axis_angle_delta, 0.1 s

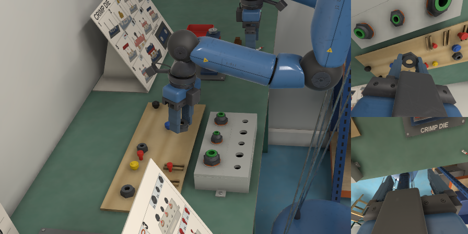R 315 -158 130, 0 0 -100, 0 -100 0, 94. L 464 224 90, 10 0 -99, 46 88 5, 38. Base. Camera 181 1307 857, 22 -80 -55, -97 -21 -8

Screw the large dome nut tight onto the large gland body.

right position: 0.0 0.0 0.0
left position: -4.4 4.0 0.3; rotation: -0.11 -0.18 0.98 12.3; gripper: 0.0
base: 0.0 0.0 0.0
